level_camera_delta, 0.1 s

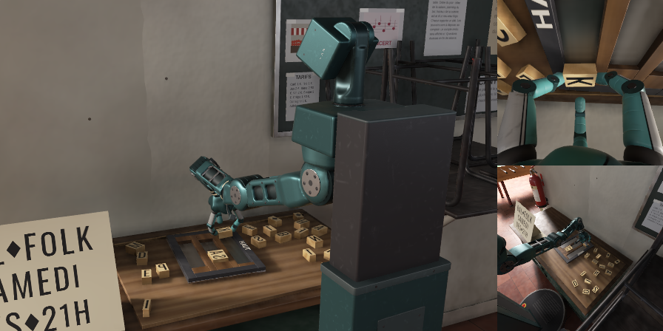R -83 704 1688, -5 93 36, -98 -11 16, 49, tips 0 -35 153, 30 17 153, -25 14 151. Base. Camera 765, 0 28 96, 100 -1 0

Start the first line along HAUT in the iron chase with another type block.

R501504501498500507485t500505499i494496499m500500500 B500500500
